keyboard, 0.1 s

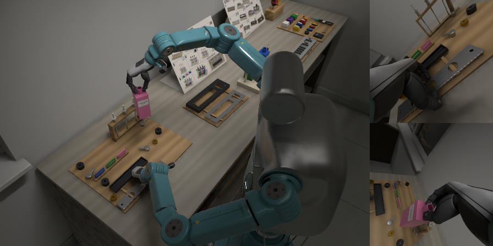R -176 791 961, 0 100 0, -100 0 2, 16, tips 15 31 124, 24 62 126, 6 62 126. L -172 1126 733, 0 100 0, 80 0 -60, 21, tips 17 -22 107, 17 -72 107, 6 -44 69. Base. Camera 1139, 0 72 70, 100 -1 0

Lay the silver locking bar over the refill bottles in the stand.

R> x15 L> r3 x15
